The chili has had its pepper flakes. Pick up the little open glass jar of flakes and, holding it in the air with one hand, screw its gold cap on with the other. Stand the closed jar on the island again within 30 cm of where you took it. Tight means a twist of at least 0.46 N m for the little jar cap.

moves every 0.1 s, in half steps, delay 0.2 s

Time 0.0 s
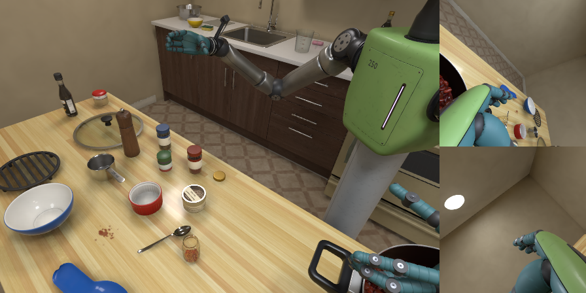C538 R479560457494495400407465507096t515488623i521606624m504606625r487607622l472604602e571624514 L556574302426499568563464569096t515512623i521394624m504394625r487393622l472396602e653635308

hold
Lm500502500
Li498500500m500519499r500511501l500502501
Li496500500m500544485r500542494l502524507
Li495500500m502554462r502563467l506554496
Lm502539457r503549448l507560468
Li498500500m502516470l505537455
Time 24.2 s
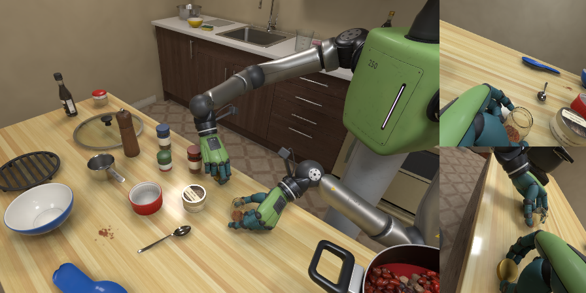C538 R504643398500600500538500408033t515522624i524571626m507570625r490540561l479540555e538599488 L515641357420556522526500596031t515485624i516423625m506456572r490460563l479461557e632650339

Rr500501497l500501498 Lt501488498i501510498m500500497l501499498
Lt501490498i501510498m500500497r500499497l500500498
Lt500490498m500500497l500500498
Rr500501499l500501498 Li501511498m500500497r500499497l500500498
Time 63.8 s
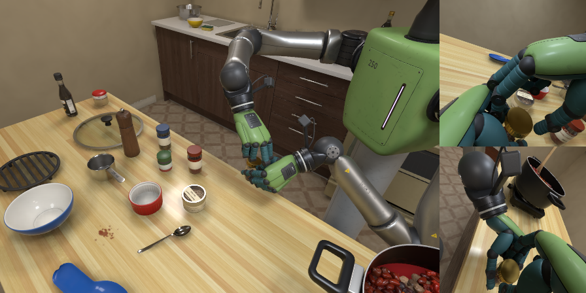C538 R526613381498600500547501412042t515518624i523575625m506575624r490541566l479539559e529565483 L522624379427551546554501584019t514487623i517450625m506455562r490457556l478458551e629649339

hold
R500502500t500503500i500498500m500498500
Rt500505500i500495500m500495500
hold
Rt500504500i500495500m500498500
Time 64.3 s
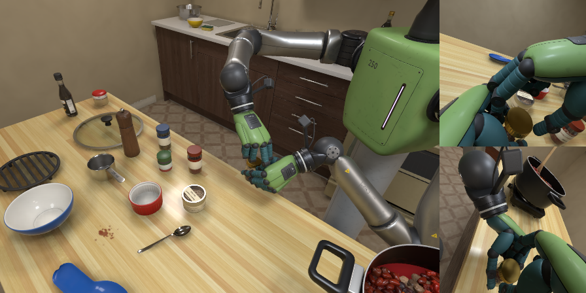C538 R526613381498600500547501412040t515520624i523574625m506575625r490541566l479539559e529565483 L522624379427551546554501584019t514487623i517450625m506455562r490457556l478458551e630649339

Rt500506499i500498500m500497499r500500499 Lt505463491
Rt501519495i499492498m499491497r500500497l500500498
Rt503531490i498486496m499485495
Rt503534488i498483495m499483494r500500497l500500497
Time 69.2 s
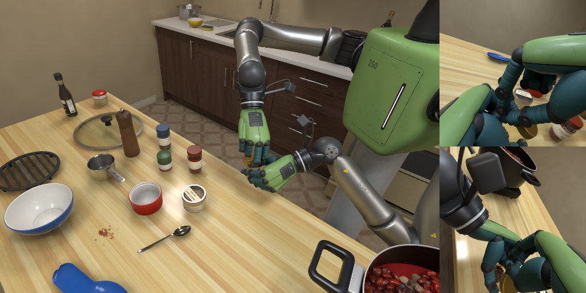C538 R527613381498600499506499400000t523551619i523559626m506557625r490544554l478542550e531558489 L522624380429552547555501583019t515487623i517452624m506455562r490457556l478458551e629649339

Rt496509495i498486495m499488494r500499503
Rt499516491i497483492m499485492r500499502
hold
Rt500515492
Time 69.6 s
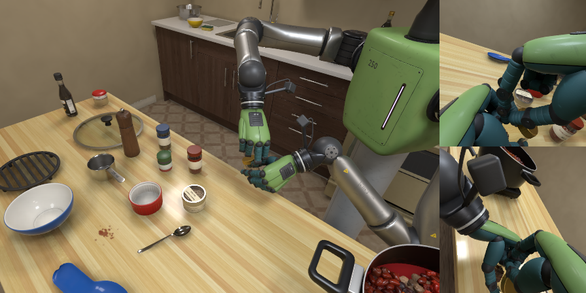C538 R527612381498600499506499400000t519551618i523557625m506557625r490543556l478542551e531558489 L522624380429552547555500583019t516487623i517452624m506455562r490457556l478458551e629649339

Rt500510496i498486494m499488494
Rt499505499i499488496m499491496 Li506527485
Rt499500501i499491497m499493497r500500501l500500501
Rt499499501m499494497
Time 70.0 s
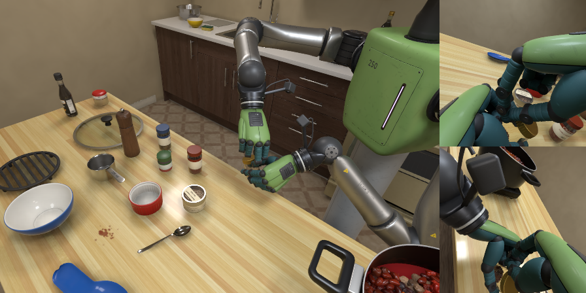C538 R527612381498600499506499400000t518553618i523558625m507557624r490543557l478541551e531558489 L522624380429552547555500583019t516487623i517452624m506455562r490457556l478458551e629649339

Rt499500500m499492497r500499502l501499502
Ri498490497
hold
Rr500500501
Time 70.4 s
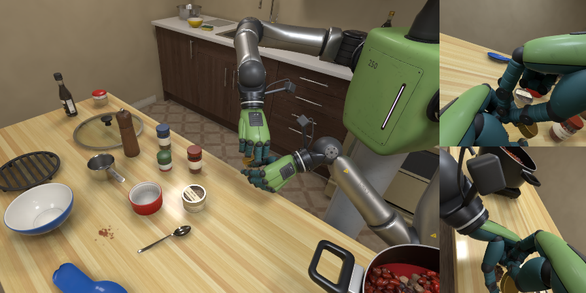C538 R527612381498600499506499400000t518552618i524558626m506557625r490542558l479541553e531558489 L522624380429552547555500583019t516487623i517451625m506455562r490457556l478458551e629649339

hold
hold
hold
hold
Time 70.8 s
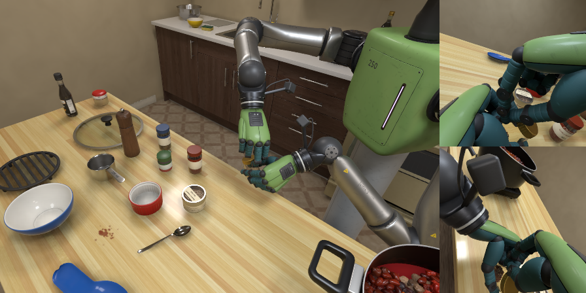C538 R527612381498600499506499400000t518552618i524558626m506557625r490542559l479540554e531558489 L522624380429552547555500583019t516487623i517451625m506455562r490457556l478458551e629649339

hold
hold
hold
hold
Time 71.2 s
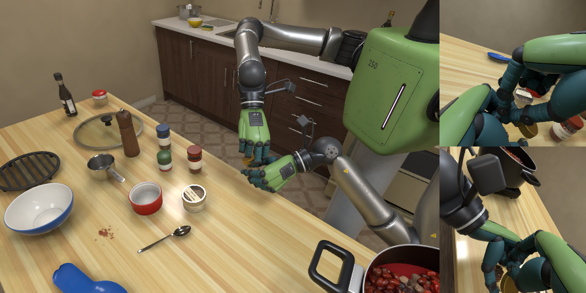C538 R527612381498600499506499400000t518552618i524558626m506557625r490542559l479540554e531558489 L522624380429552547555500583019t516487623i517451625m506455562r490457556l478458551e629649339

hold
hold
hold
hold
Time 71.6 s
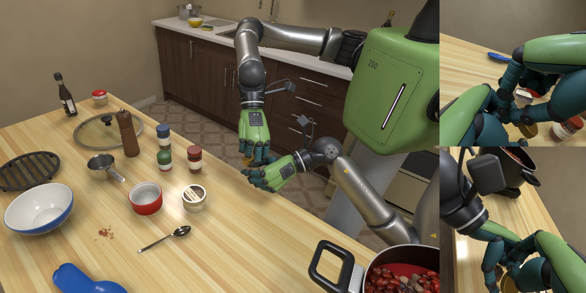C538 R527612381498600499506499400000t518552618i524558626m506557625r490542559l479540554e531558489 L522624380429552547555500583019t516487623i517451625m506455562r490457556l478458551e629649339

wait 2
Rt498499501i498491497m500493497
Rt498494503i499494498m500496499l500500501
Rt497491504i499496498m500498499r500500501
R500502503t497483505i500503499m500504500r500500502l500500502
R500498500t497472506i501511500m500514501r500498503l500500503
R500492500t497467505i501516500m500514500r500498504
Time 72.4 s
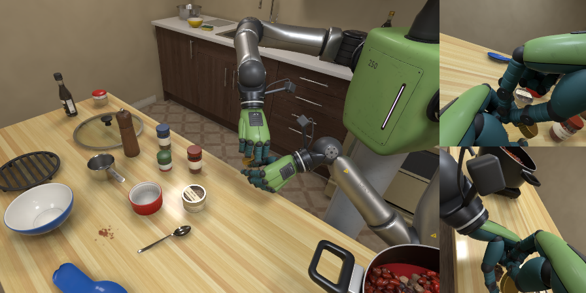C538 R527612381498600499506499400000t518551619i524559626m506557625r490542560l479540555e531558488 L522624380428552547555501583019t516487623i517451625m506455562r490457556l478458551e629649339

R496490502t496468504i500514500m500515500r500499504
R496488502t494476501r500500502l500500502 Lt502464491i506529484
R496490502500504497500t496489500i499503500r500500502
R493494503500522490500t499500500r500500501l500499501
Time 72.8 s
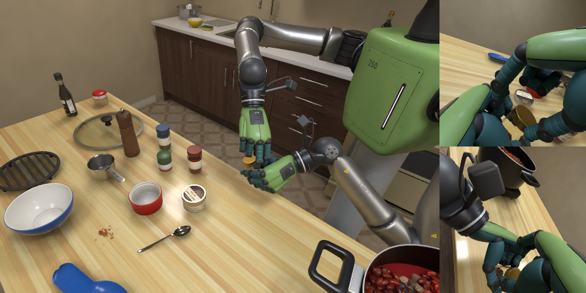C538 R527610381498600500506500400042t516518625i524575625m507574625r490540565l478540557e531557488 L522624379428551547555500583018t521486623i517450625m506455562r490457556l478458551e629649338

R488496506498542482500t501505500
R484498508497558476500t501505500l501499501e506484519 Lt499464491
R480502511497568473500e507480517
R480504511497576469500
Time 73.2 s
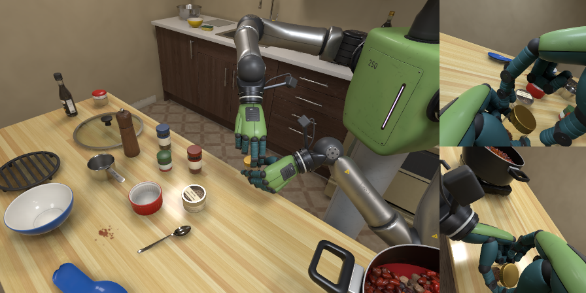C538 R525609382508600498484499401047t515515624i524576626m507577625r490540566l478539559e532555491 L522624379428551548555500583018t520486623i517450625m506455562r490457556l478458551e629649338

R482506512497576469500t500501500
R485506511497564473500
R489504509497550480500
R491504506499534487500
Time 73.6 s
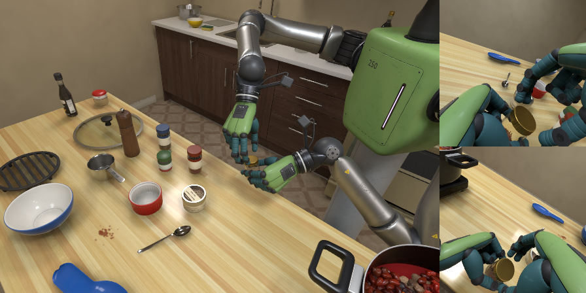C538 R522610384526596486435506424045t515517624i524576626m507577625r490540566l479539560e533553494 L522624379428551548555500583018t518486623i517450625m506455562r490457556l478458551e629649338

R496504502500520493500
hold
R500502500
Lt501464491i506530483
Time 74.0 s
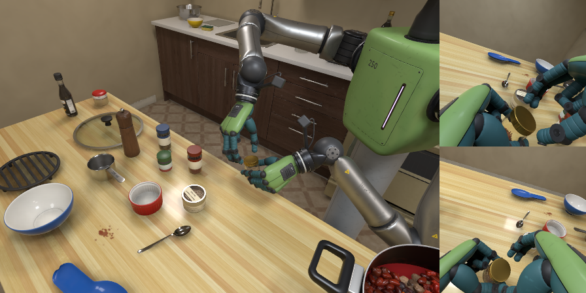C538 R521610384530593478421511440045t515517624i524576626m507577625r490540566l479539560e533553495 L522624379428551548555500583018t518486623i517450625m506455562r490457556l478458551e629649338

hold
R503498500502500501500
R509496494505500506500
R514496488509500511500e497476476
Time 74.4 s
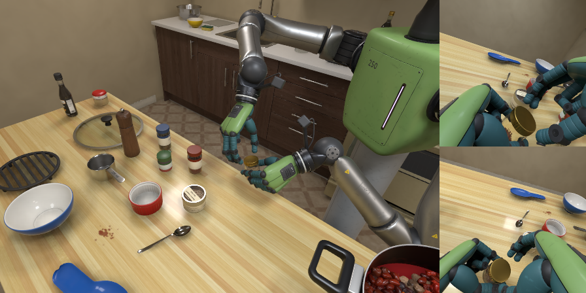C538 R521611385530593478421511440045t515517624i524576626m507577625r490540566l479539560e533553495 L522624379428551548555500583018t516486623i517450625m506455562r490457556l478458551e629649338

R514498488509500511500e497474473
R511502491506500509500
R509506494504500505500
R506510495
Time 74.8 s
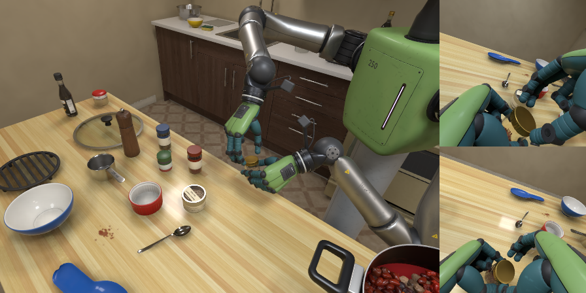C538 R523610383523596484420509441045t515517624i524576626m507577625r490540566l479539560e532549490 L522624379428551548555500583018t516486623i517450625m506455562r490457556l478458551e629649338

R502510497502500501500
R501508498
hold
R502502501
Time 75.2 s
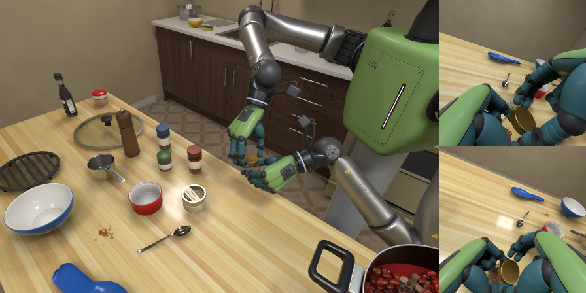C538 R524612382521597485420508441045t515517624i524576626m507577625r490540566l479539560e532549488 L522624379428551548555500583018t516486623i517450625m506455562r490457556l478458551e629649338

Rt500501500i500498500m500499500
R500500500t500505500i500494500m500495500
hold
Rt500505500i500494500m500495500
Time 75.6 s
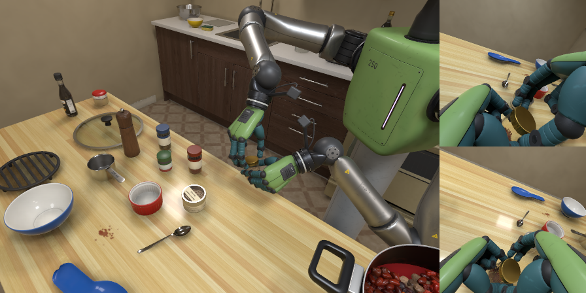C538 R524612382521597485420509441043t515517624i524575626m507576625r490540566l479539560e532549488 L522624379428551548555500583018t516486623i517450625m506455562r490457556l478458551e629649338

Rt500504500i500494500m499500500
Rt500503499i500498499m500499499
Rt501516496i499492498m500492498r500501498l500500498
Rt503529491i498486496m500486496r500500497
Rt503534488i498482495m499484495l501500497
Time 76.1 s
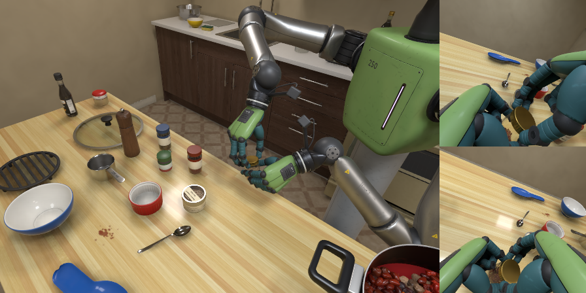C538 R524612382521597485420509441034t515522624i524570625m506572625r490540566l479539559e532549488 L522624379428551548555500583018t516486623i517450625m506455562r490457556l478458551e629649338

Rm499484494r500500497
Rt503534488i497482495m499483494r500500497l501500497
Rr500500497
Ri497482494r500500497l500500498
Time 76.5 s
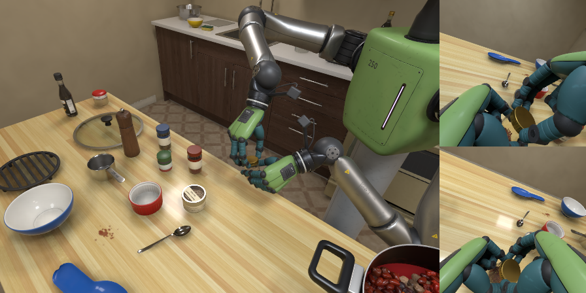C538 R524612382521597485420509441032t515524624i524569625m505571625r491540562l480539556e532549488 L522624379428551548555500583018t516486623i517450625m506455562r490457556l478458551e629649338

Rr500500497l500500498
R500500500501510498500
R499500502505526496500r499501498l500501498
R500500500508534496500
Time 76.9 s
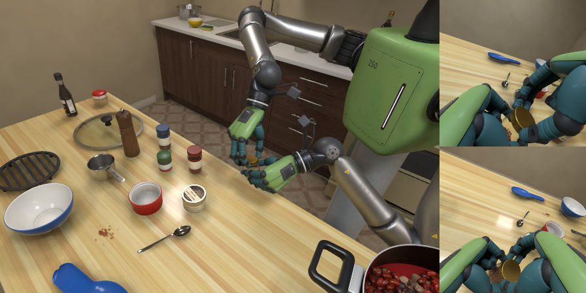C538 R524612382521596485418509443031t515523624i523568625m505571625r491540558l479539553e532549488 L522624379428551548555500583018t515486623i517450625m506455562r490457556l478458551e629649338

R500500500508534496500
R499500502509534494500t508535487i498483495r500501499l500501499
R499500502509534494500
R500500500507526497500t512534487m500482493r500502499l500501499e500484473
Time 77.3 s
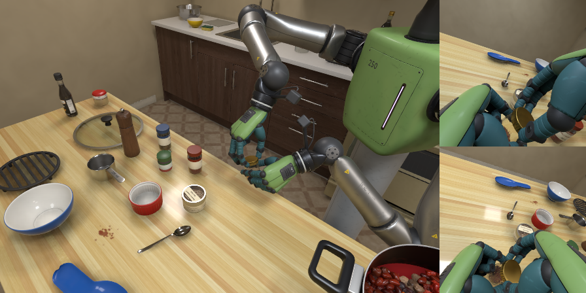C538 R524612382521596484407515466031t509524624i524567625m506572625r490541557l479541552e531547482 L522624380429551548556500583018t514486623i517450625m506455562r490457556l478458551e629649338

R500500500506516499500
R499500502504510498500t515534487
R499500502504510498500
R499500502504512498500t517535487m499481493
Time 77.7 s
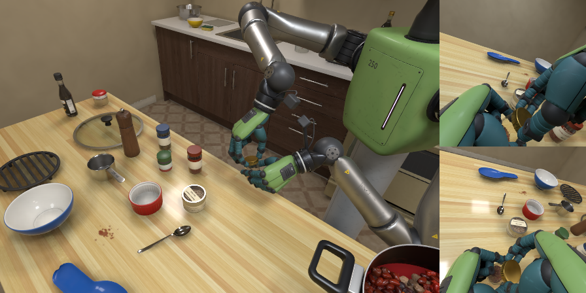C538 R524612381521597485404518479030t508524623i525566625m507572625r490542556l478541551e531545478 L522624380429551548556500583018t513486623i517450625m506455562r490457556l478458551e629649338

R499500502503512500500
R499500502503510500500
R500502503504508498500t506531488m498480492
R500502503504508498500t495523491i497485495m499476490 Lt510463491i506529484
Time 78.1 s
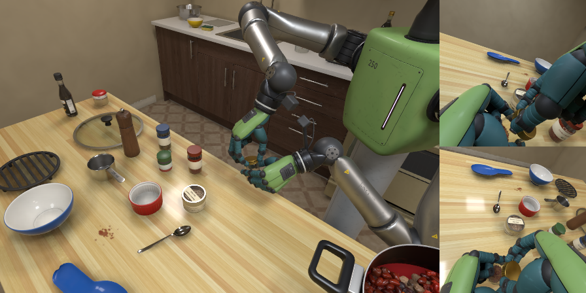C538 R524612381521597485403519487016t526535622i524562624m507571625r490542556l478541551e531544476 L522624380429551548556500583018t511486623i517451625m507455561r490457556l478458551e629649338

R503500502501508498500t491511496m500483494 Li505527485
R505500503501508498500
R505502503504506498500t493510496i499488496m499486495 Lt513462491
R506502502504510498500t493511495i499487496m498485494
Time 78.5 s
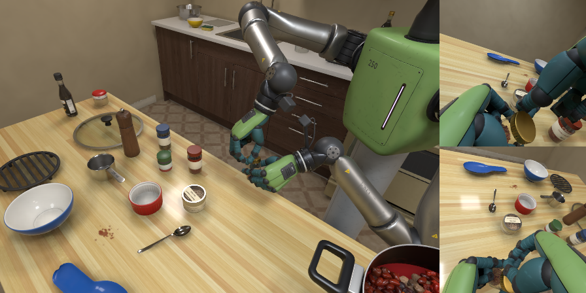C538 R523612381520597484402520493000t527551616i522557623m507562624r490542556l478541551e531544475 L522624380428551548556501583019t509487623i518452624m506455561r490457556l478458551e629649338

R506502502505516496500i499486495m498484493 Lt514462491
R507502505505514496500t493512494i499485494m498484493
R508502503t494513494m499484493
Ri498484494 Lt514462491i505526485
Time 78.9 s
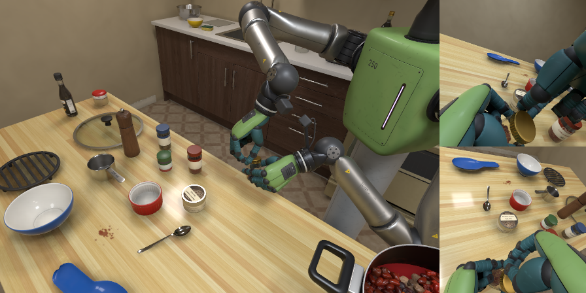C538 R523612381520597484402521503000t526551617i523557624m506560624r490542556l478541551e531544472 L523624380428551548556501583019t510487623i518452624m506455561r490457556l478458551e630649338

R508502503501500498500m499484493
Rt494514493i497483493 Lt515461491i505526486
R500500500500500500500i496482493m499484493
hold
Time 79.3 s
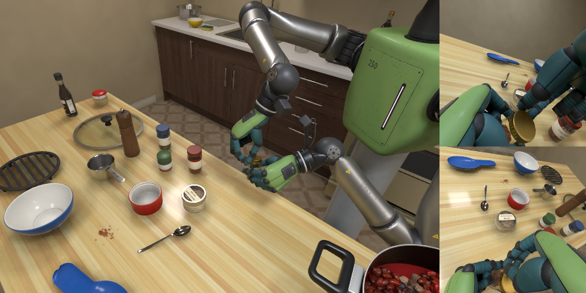C538 R523612381520597485402521504000t526551618i524557625m505559624r490542556l478541551e531544472 L523624380428551548556501583019t511488623i518453624m506455562r490457556l478458551e630649338

Rt494515492m500485493
Ri499481492
Rt497515492i499480492
Rt496509495i499484494m499490495r500500501l500500501
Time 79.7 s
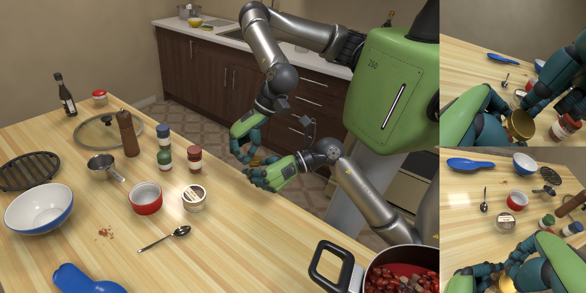C538 R522612381519597484402520504000t524552618i522558626m507555624r490542556l478541551e531544472 L523624380428551548556501583020t514488623i517452625m506455562r490457556l478458551e630649338

Rt493490502i500500499m500503499r500499504 L495500497
Rt492469505i502510500m500517501r500498508l501498505
Rt492466506i501517501r500499505l501498507
Rt491461506i501517501m499517502
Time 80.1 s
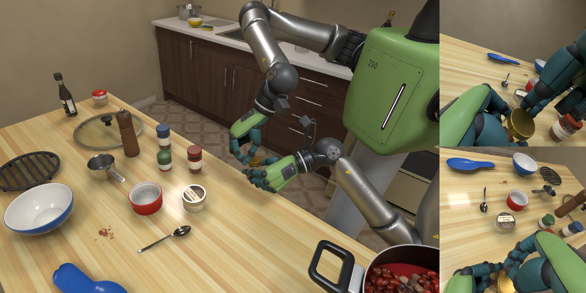C538 R522611381519597484402520505000t523549617i523561626m507561624r490541560l478541553e531543472 L523624380428551548556501583020t517488623i517451625m506455562r490457556l478458551e630649338

Rt494473502i500510500m499508501r500500502l500499504
Rt495482500r500499503l500500502
Rt498495500r500500502 Lt501463490i506529484
Rt501504501r500500501
